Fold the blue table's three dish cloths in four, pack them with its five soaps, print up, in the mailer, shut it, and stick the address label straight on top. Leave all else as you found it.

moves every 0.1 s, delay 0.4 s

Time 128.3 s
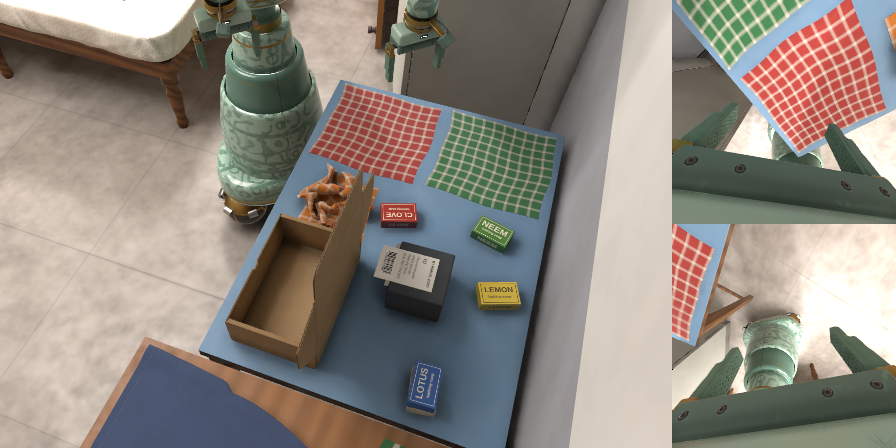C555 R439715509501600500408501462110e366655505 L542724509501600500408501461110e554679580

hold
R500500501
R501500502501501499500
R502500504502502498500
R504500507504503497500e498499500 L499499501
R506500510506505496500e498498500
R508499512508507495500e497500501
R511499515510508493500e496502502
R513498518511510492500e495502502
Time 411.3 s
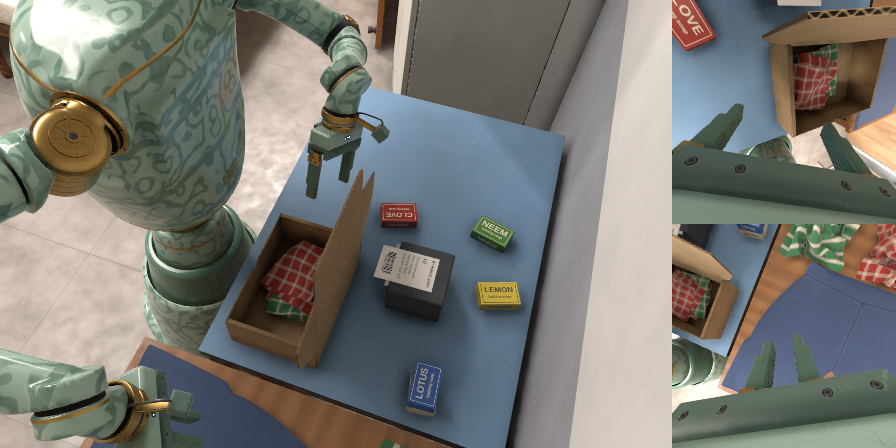C555 R451700304541591511526500403023e361635320 L495726427486590460440460431098e499704516

L515505514503513491500
L516506513503513492500
L518508511503513492500e497502504
L520509509503514493500e497504501
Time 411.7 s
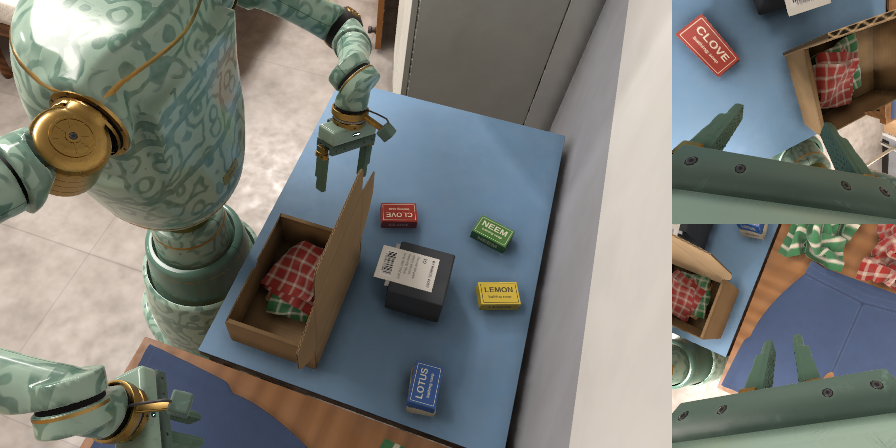C555 R451700304541591511526500403023e361635320 L502728433492594467423473443098e501701519

L520511507502515495500
L521512505502515496500
L521513505502515496500
L522513505502515495500
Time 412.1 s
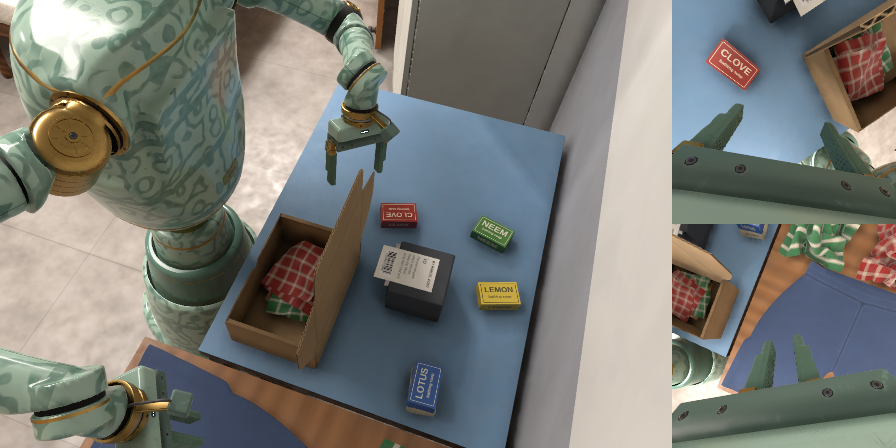C555 R451700304541591511526500403023e361635320 L509731439498596472410486459098e500701522

L521513504502515495500
L519513502502513496500
L517513498501509497500
L515513493501505498500
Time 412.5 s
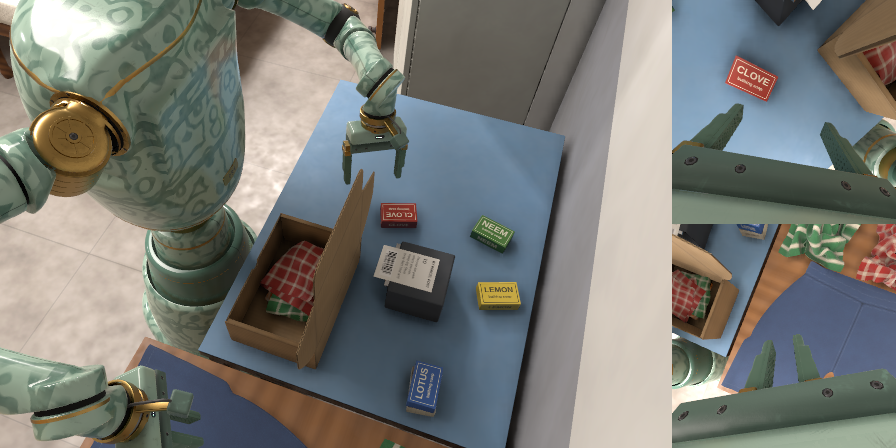C555 R451700304541591511526500403023e361635321 L520737442498597476402494483098e499702521

L512514491
L510514490
L509512490
L507508493
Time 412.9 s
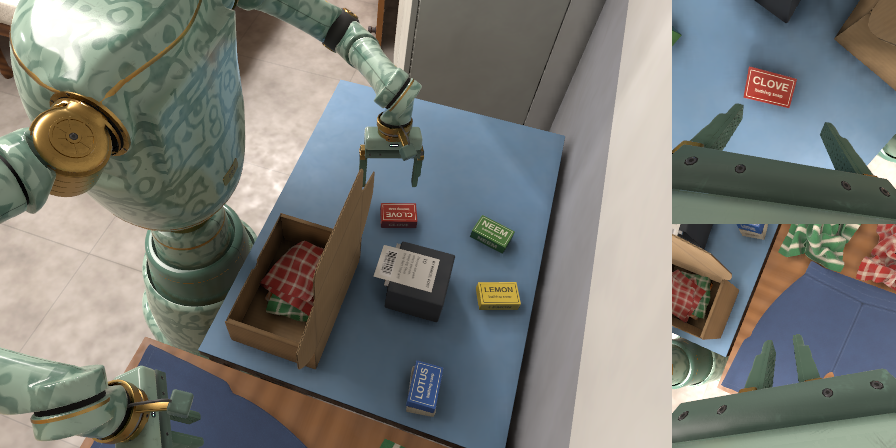C555 R451700304541591511526500403023e361635321 L528744442499598479400499500098e500704517

L504505495
hold
hold
L499500500
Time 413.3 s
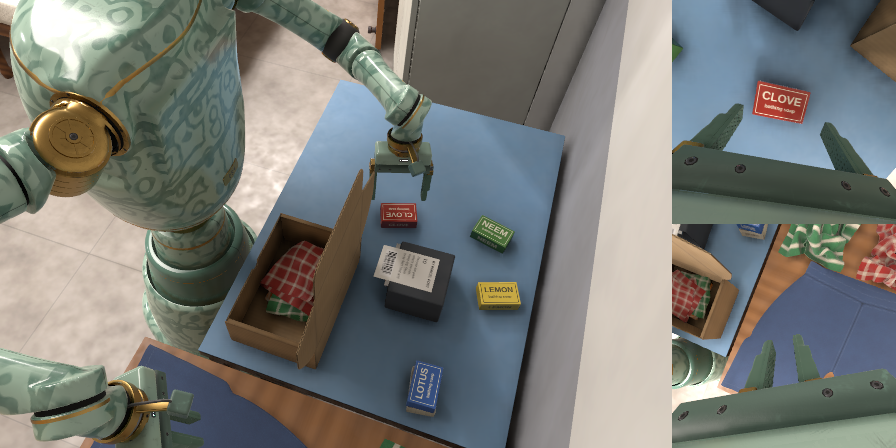C555 R451700304541591511526500403023e361635321 L532749438500598480400500501098e500705513

L499503500
L500506499499500500500
L500510498
L499514497
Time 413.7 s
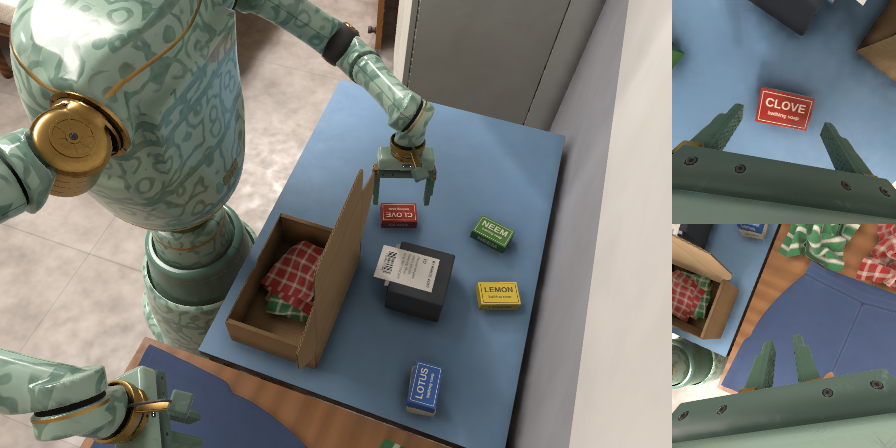C555 R451700304541591511526500403023e361635321 L533750436500598480400500501098e500706511

L499516497
L499516498
L499512498
L500507499
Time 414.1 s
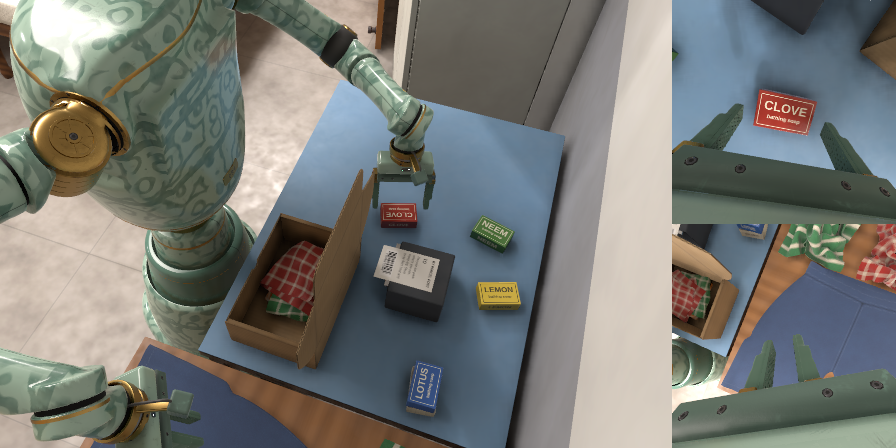C555 R451700304541591511526500403023e361635321 L533754436500598479400500501098e498707511

L500503500
hold
hold
hold
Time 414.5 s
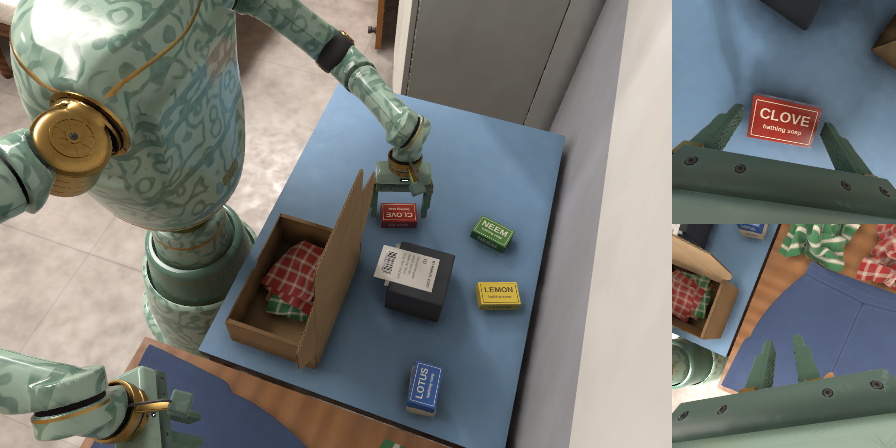C555 R451700304541591511526500403023e361635321 L533760435500598479400500501098e496709509

L500500500500500500497
hold
L500499500500500500497
hold
L500499500499500500497
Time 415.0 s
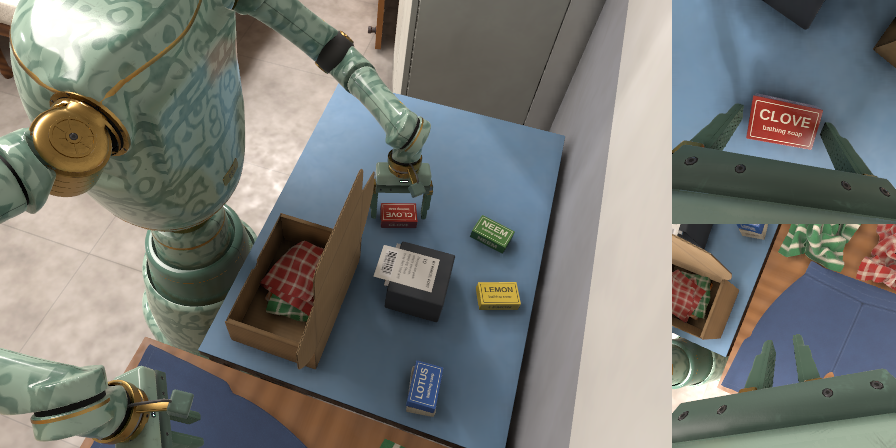C555 R451700304541591511526500403023e361635321 L533760435500598479400500501098e496709509

hold
L499500501500500500497
hold
L500500500500500500497
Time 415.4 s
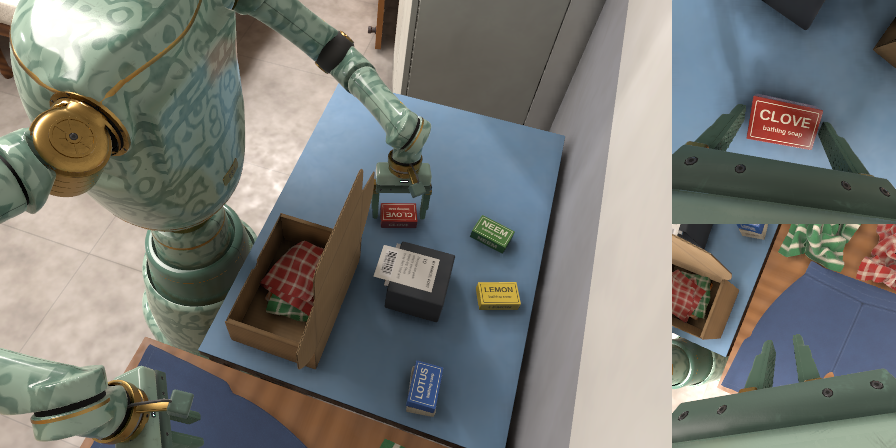C555 R451700304541591511526500403023e361635321 L533760434500598479400500501090e496709509

hold
L500499500500500500497
Le497502498
L500500500500500500497
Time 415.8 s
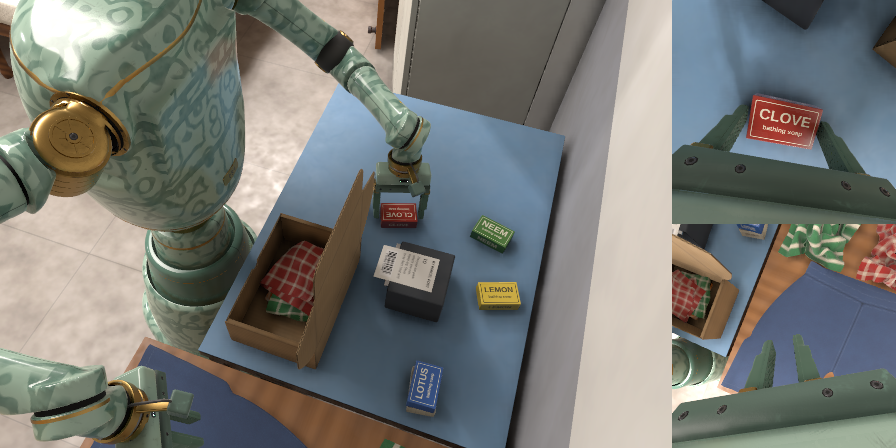C555 R451700304541591511526500403023e361635321 L533760435500598479400500501084e496709509

hold
L500500500500500500497
hold
L500500500500500500497
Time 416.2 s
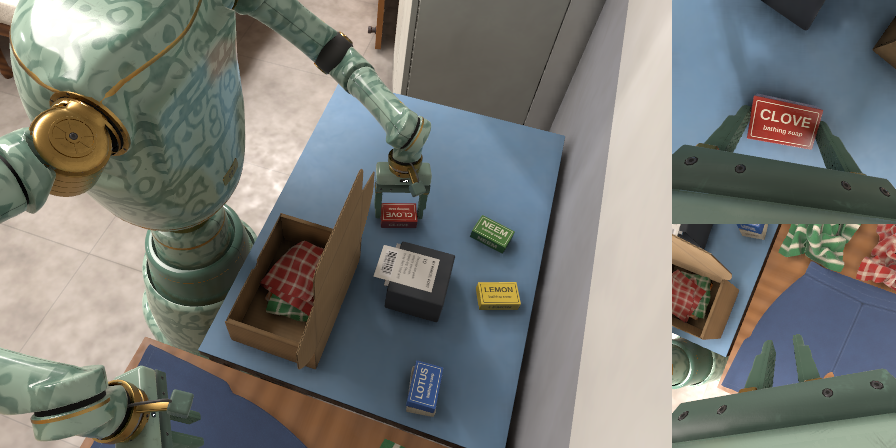C555 R451700304541591511526500403023e361635321 L533760435500598478400500501078e496710509

hold
hold
L500500500500500500497
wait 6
L499496502
L498492504
L497485506
L496479508501500500500
L493477509501501500500
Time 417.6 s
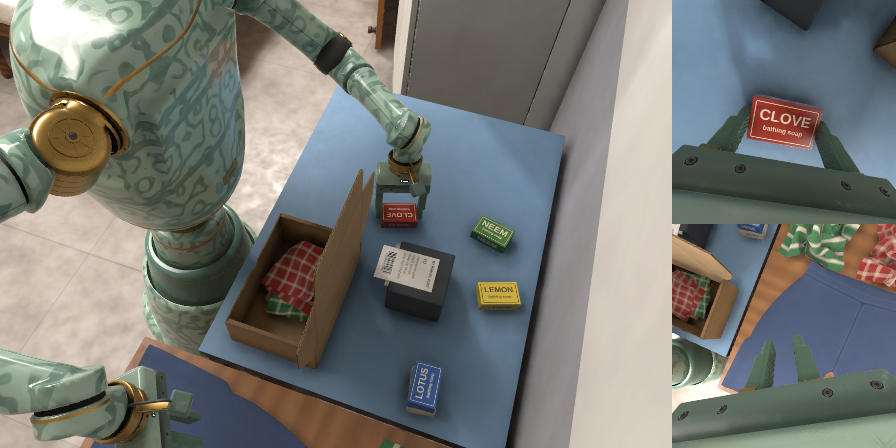C555 R451700303541591511526500403023e361635320 L533760435500598479400500501078e496710509

L488477509500502500500
L481478508500504500500
L474479507500506500500
L470480506501507500500
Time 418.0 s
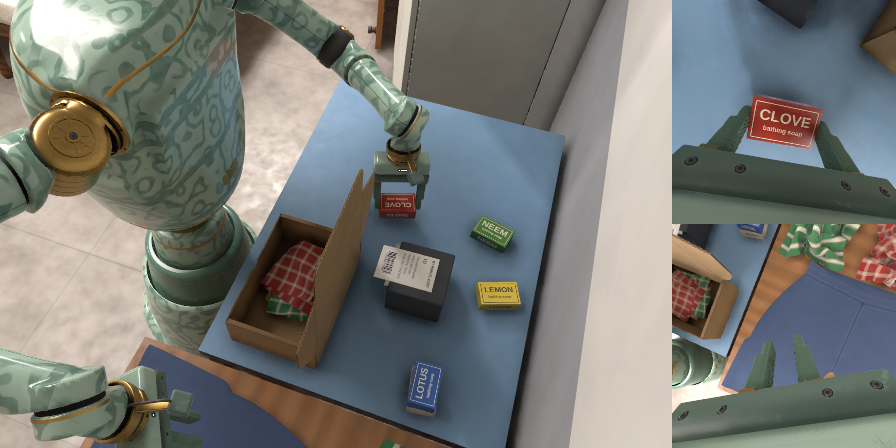C555 R451700304541591511526500403023e361635320 L531753437500598479400500501078e497708512

L468480506501508501500
L468480504500508501500e502495508
L468482502500508501500e502496505
L469485496500508500500e505496497
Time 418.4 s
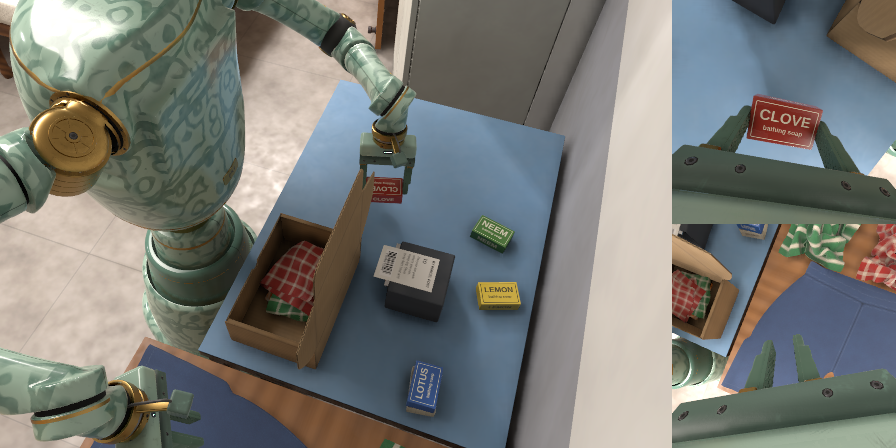C555 R451700304541591511526500403023e361635320 L520743441499598479400501509078e498704519

L471487489500508500500e507497488
L473490480500508501500e508500479
L475492474500508501500e508501471
L477495471500507501500e507502467
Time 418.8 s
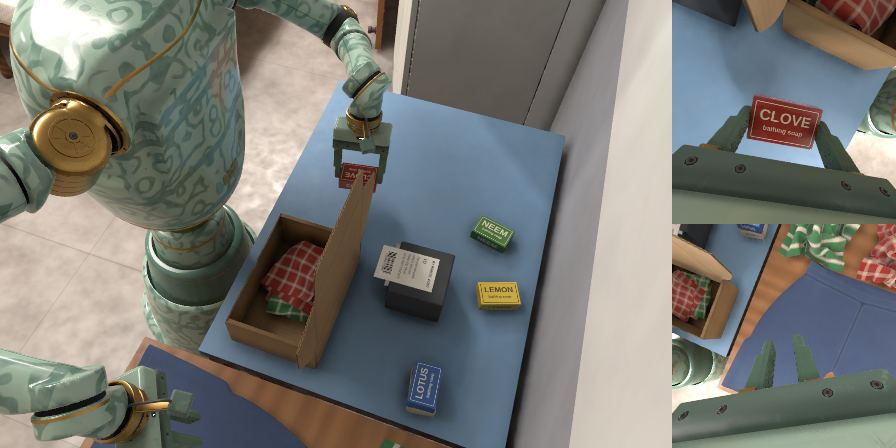C555 R451700304541591511526500403023e361635320 L509736442497598480402501519078e499703522

L480496470500505500500e505502466
L483498468500503500500e502502465
L487501466e499503464
L488502465e497503464
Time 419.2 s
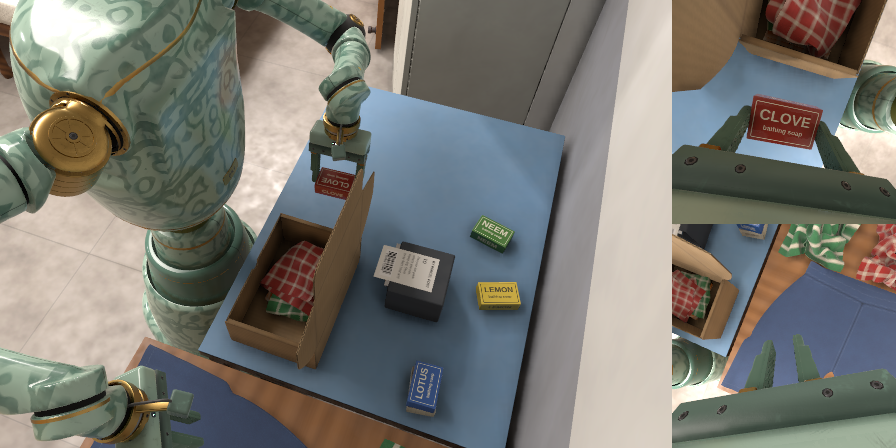C555 R451700304541591511526500403023e361635320 L497732432494598480405500531078e502702513

L488502466e495503465
L489503468
L491506471
L494512479
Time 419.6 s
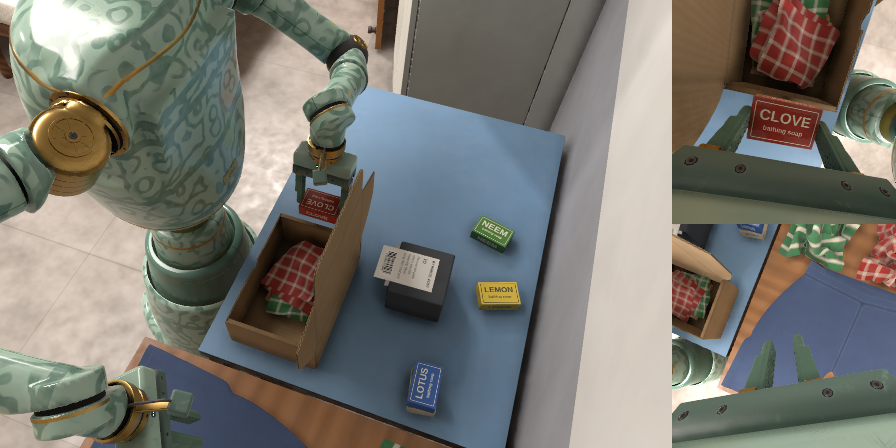C555 R451700304541591511526500403023e361635320 L490732416493598481406500534078e503703494

L496519487
L498522494
L500522497e485514502
L500517498
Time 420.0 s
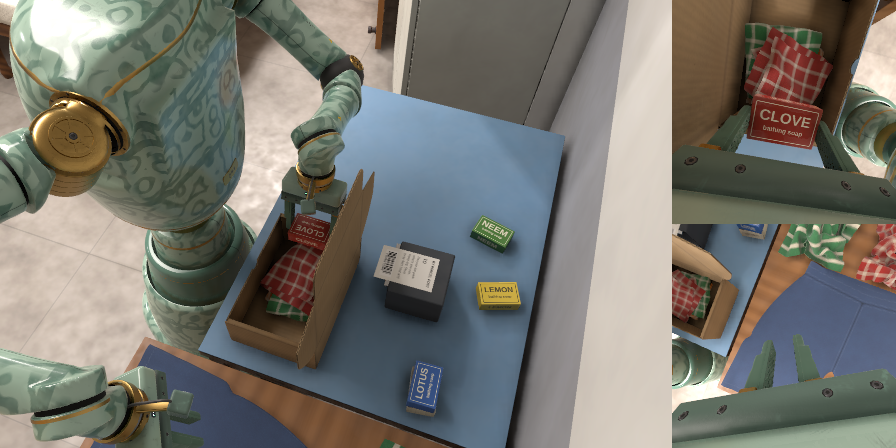C555 R451700303541591511526500403023e361635320 L486735404493598481406500534078e500704484

L500511499
L500505500
hold
hold
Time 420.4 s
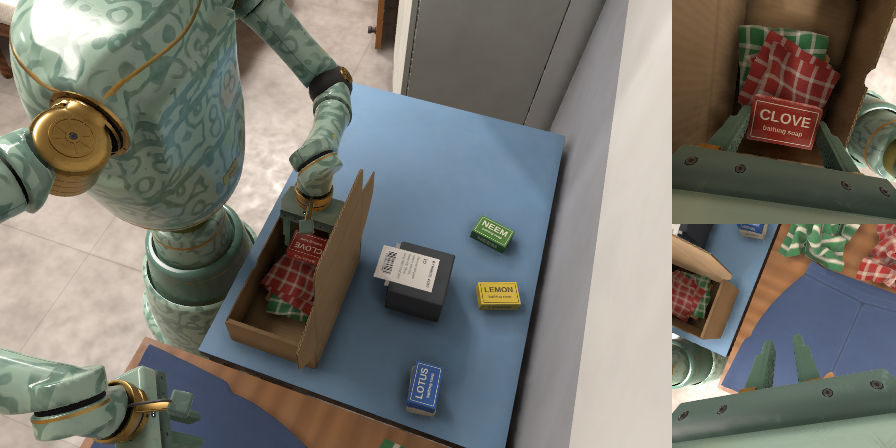C555 R451700304541591511526500403023e361635320 L485744402493598481406500534078e494709482

hold
L500500500
L500501500
L500503500
L500504500
L500505501
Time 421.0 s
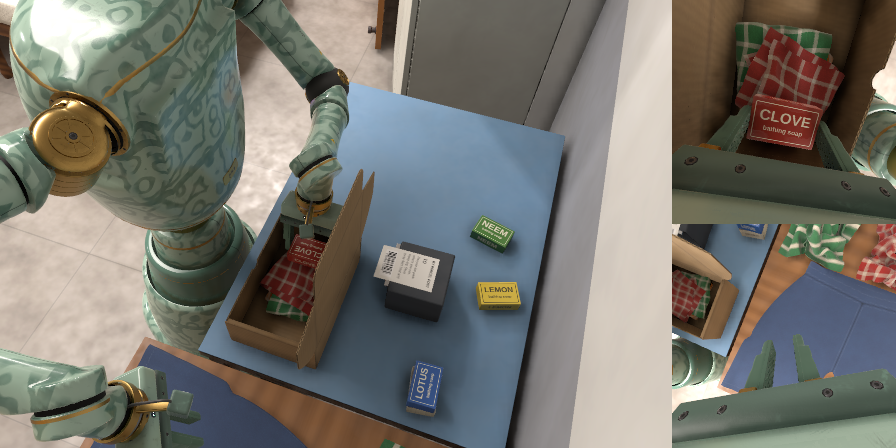C555 R451700303541591511526500403023e361635320 L485746401493598481406500534078e493711482

L500505501
L500504501
L500504500
L500505500
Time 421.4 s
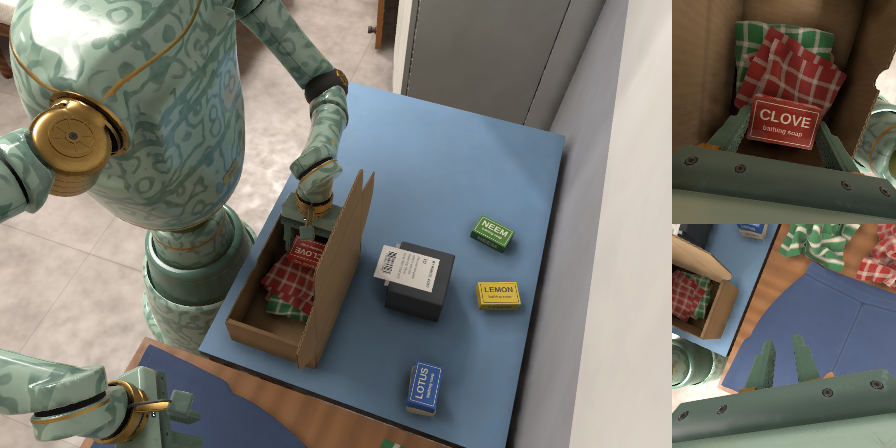C555 R451700304541591511526500403023e361635320 L485748401493598481406500534078e492711482

L499505500
L500504501
L500504500499500500500
L500504500
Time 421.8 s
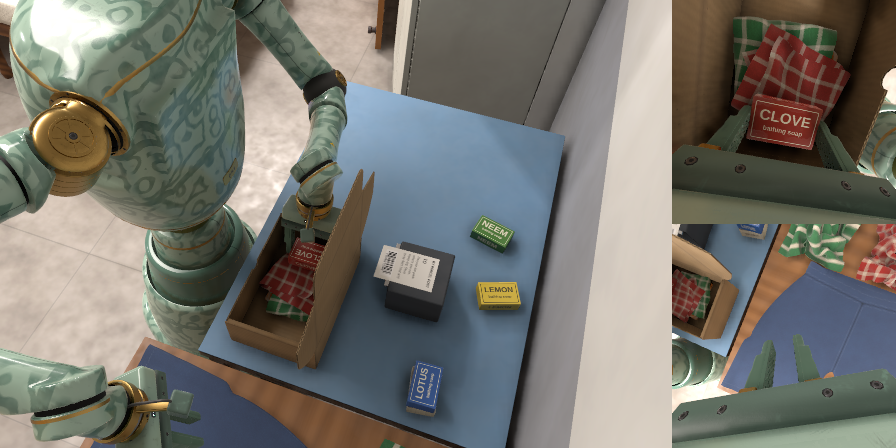C555 R451700304541591511526500403023e361635320 L486750401493598481406500534078e491712483

L500505501
L500505501
L500505500
L500505500
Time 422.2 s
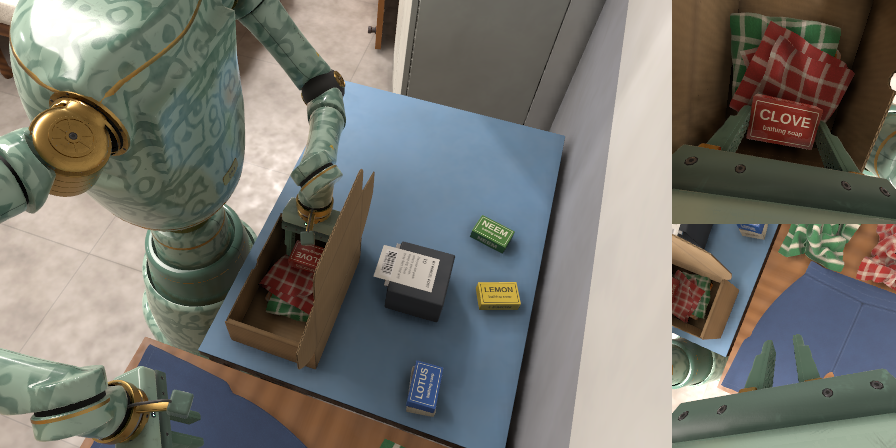C555 R451700304541591511526500403023e361635320 L485752401493598480406500534078e490713483

L499504500
L500498500
L500497500
hold
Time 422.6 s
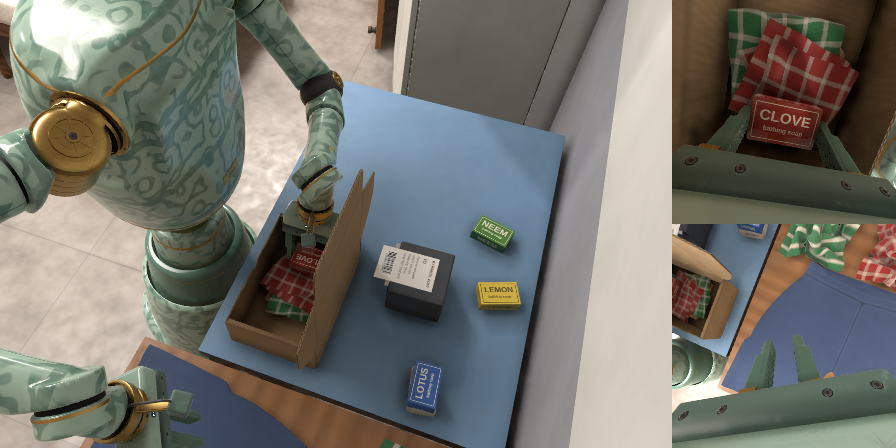C555 R451700304541591511526500403023e361635320 L486754401493598480406500534078e489714484

hold
hold
hold
L500500500500500500512
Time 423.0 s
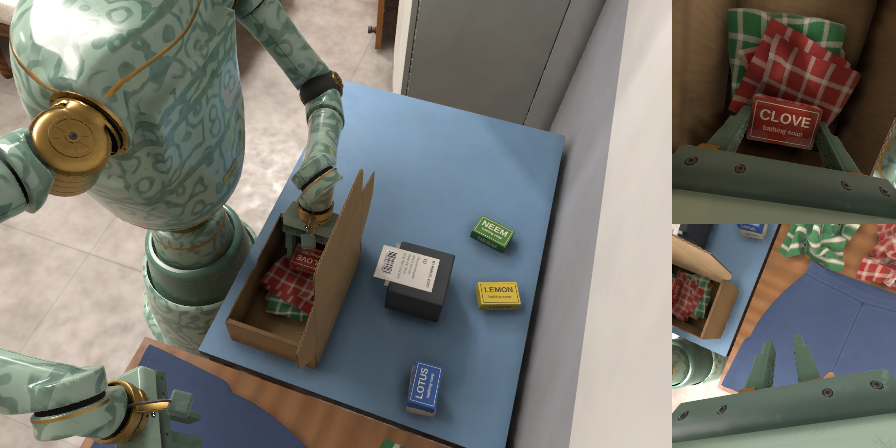C555 R451700304541591511526500403023e361635320 L486755401493598480406500534078e489714484

L499500500
hold
hold
hold
hold
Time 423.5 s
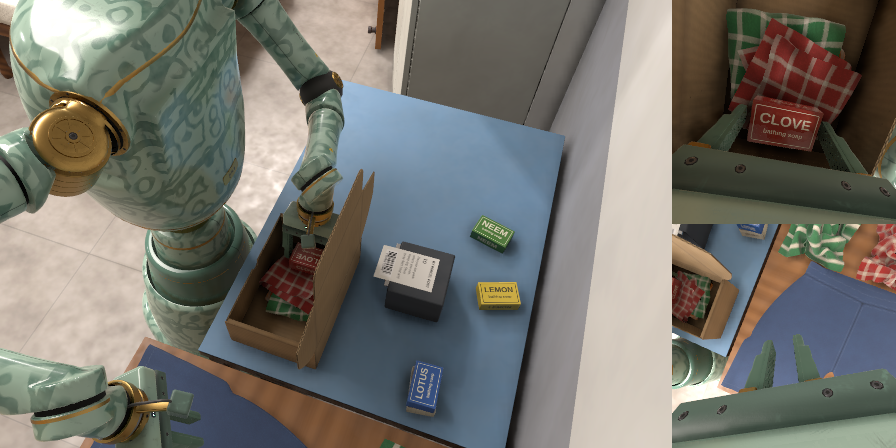C555 R451700304541591511526500403023e361635320 L485755401493598480406500534090e489714484

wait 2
L500499500
L500496501
L500492501
L501486502
L501481502
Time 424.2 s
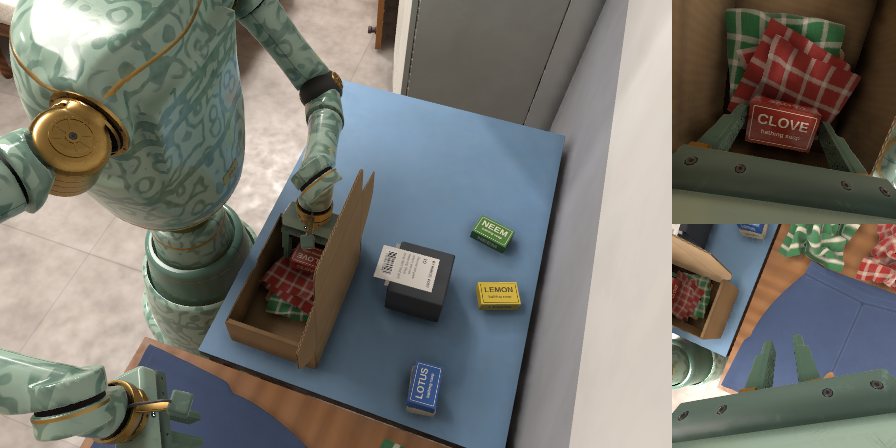C555 R451700304541591511526500403023e361635320 L485755401493598480406500534090e489714484

L501478503
L501475505
L502472509
L503471515
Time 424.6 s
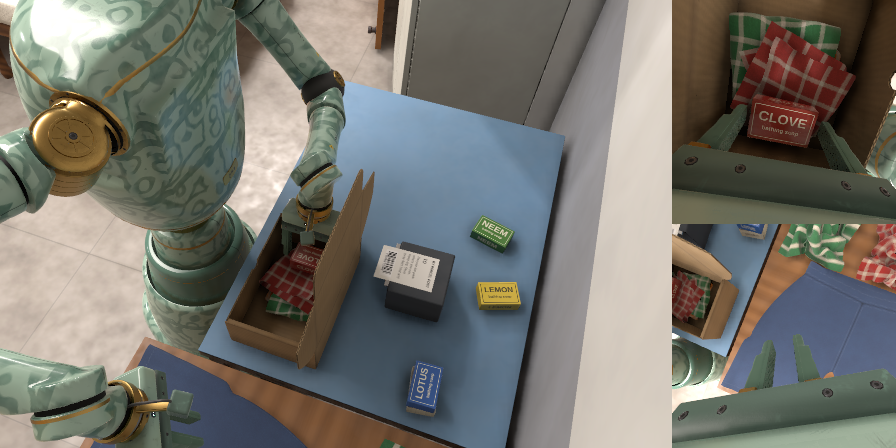C555 R451700304541591511526500403023e361635320 L486750402493598480406500534090e492712483

L506474524501498500500e517487517
L508479532501494500500e515489525
L512487538501491500500e512491534
L514495542502489501500e508492541
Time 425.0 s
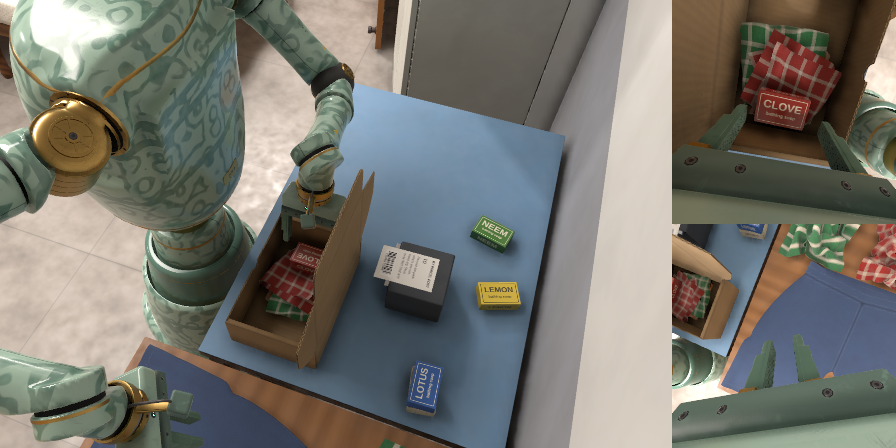C555 R451700303541591511526500403023e361635320 L486740404493598480406501534090e496708484

L516498543502488501500e504493543
L516499541501487500500
L518500538501485500500
L520501535502484500500
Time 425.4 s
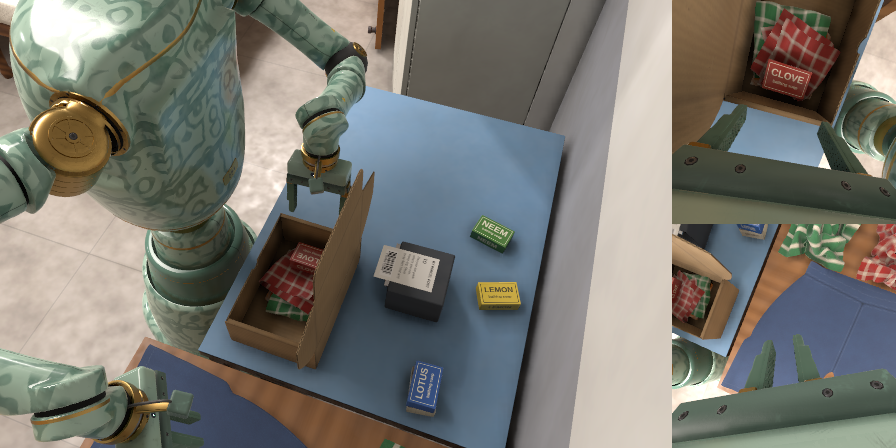C555 R451700304541590511526500403023e361635320 L490731417495598480404501526090e503703495

L522501531501484501500e495493532
L523502529501484501500e492495530
L524502529501483500500e492493528
L524502528501483499500
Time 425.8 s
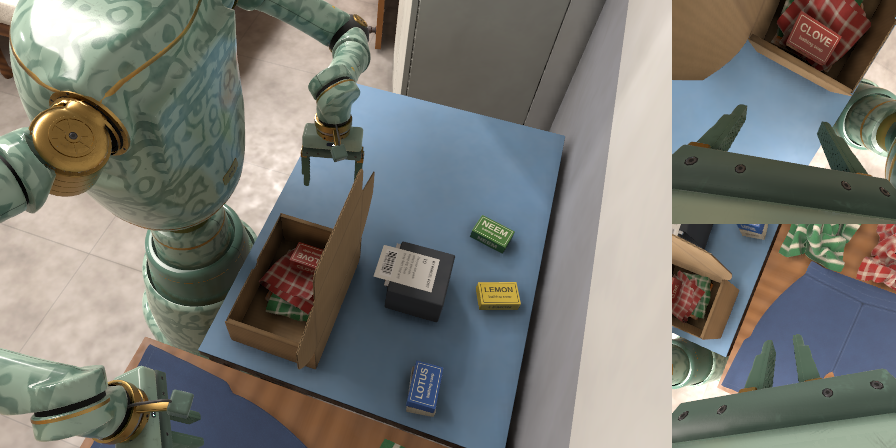C555 R451700304541590511526500403023e361635320 L498731436500598481400500503090e504699517

L523502528501483500500
L523502528501483500500
L524502529500483500500
L523502528500483500500
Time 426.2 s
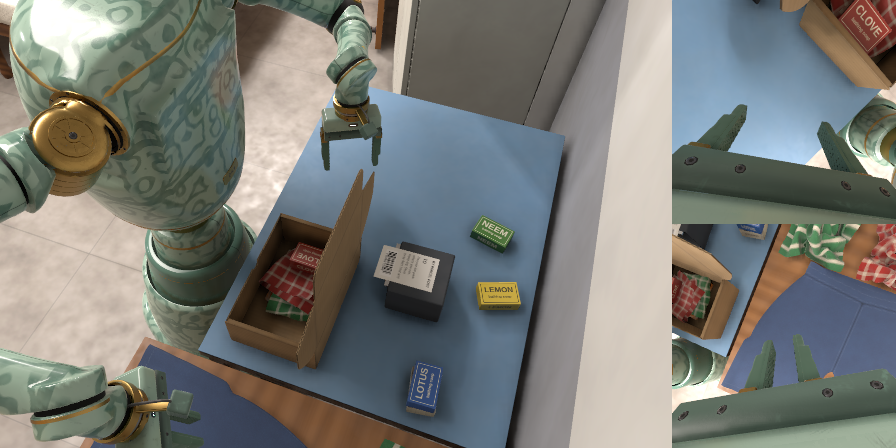C555 R451700304541590511526500403023e361635320 L509731449504598482402500478090e500696530

L522502527501483500500
L520501525501485500500e493494514
L515501518501489500500
L509501511500493500500
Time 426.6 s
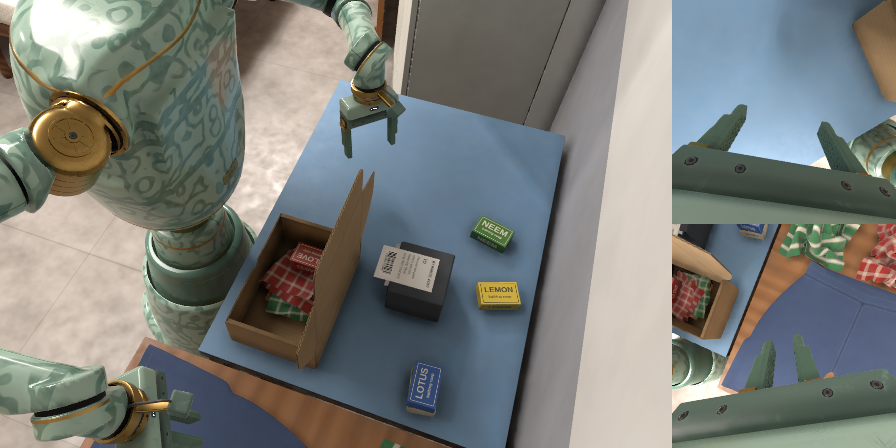C555 R451700304541591511526500403023e361635320 L518732460507598484410500457090e498692538

L504500506500497499500
hold
hold
hold
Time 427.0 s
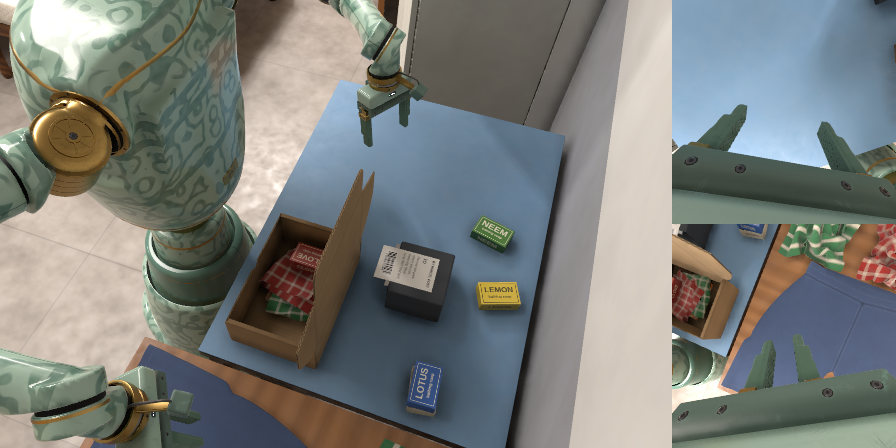C555 R451700304541591511526500403023e361635320 L526733470510599486421500438090e495689544

B499499505
B498496518
B497493535
B495490550
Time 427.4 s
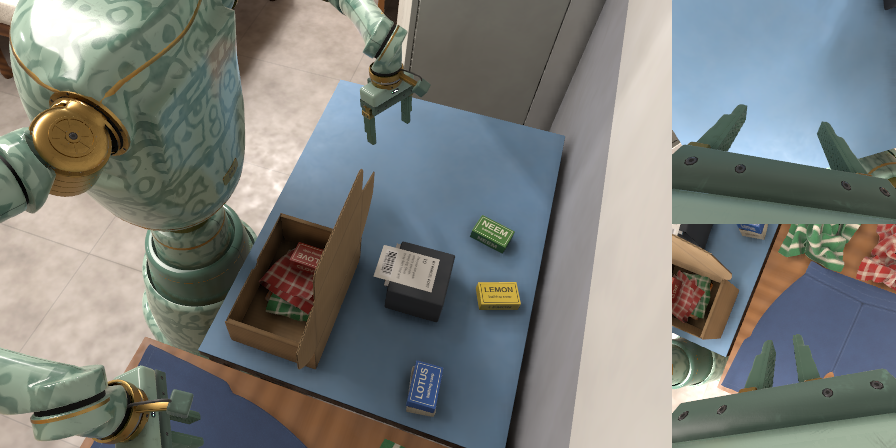C555 R451700304541591511526500403023e361635320 L527733472511598487423500436090e494689546

B494487560
B494486565
B494487564
B495488558
